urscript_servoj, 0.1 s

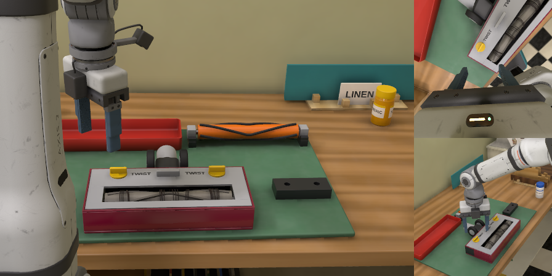R joints -17 3 119 0 58 48, 437 116 149, 1 0 -100, -51 -86 -1, 72. Torso joints 418. Base. Camera -309 -279 587, 85 24 -47, 29 -96 3
servoj([-0.2993, 0.0501, 2.0767, -0.0017, 1.0055, 0.8312])
rq_move(89)
set_torso([0.418])
set_base([0.000, 0.000, 0.0000])

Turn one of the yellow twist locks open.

servoj([-0.2740, 0.0938, 2.0608, -0.0043, 0.9785, 1.1126])
rq_move(181)
